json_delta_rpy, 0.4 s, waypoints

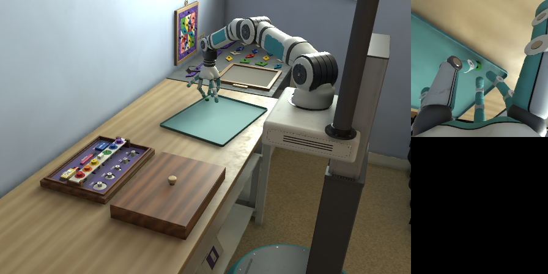R 603 -487 37, 0 0 -100, -51 -86 0, 28, tips 0 -22 147, 112 -36 129, 13 18 147, -12 18 147, -112 -36 129. Base. Camera -79 1371 866, 30 -83 -48, -93 -36 4

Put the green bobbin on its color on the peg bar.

{"arm": {"position": {"x": 0.2, "y": 6.5, "z": -16.1}, "thumb": {"thumb_x": 0.0, "thumb_y": -0.1, "thumb_z": 0.0}, "index": {"index_x": 0.1, "index_y": 0.0, "index_z": -0.1}, "middle": {"middle_x": 0.1, "middle_y": 0.0, "middle_z": 0.0}, "ring": {"ring_x": -0.6, "ring_y": 0.1, "ring_z": -0.1}, "little": {"little_x": 0.1, "little_y": -0.5, "little_z": 0.1}}}
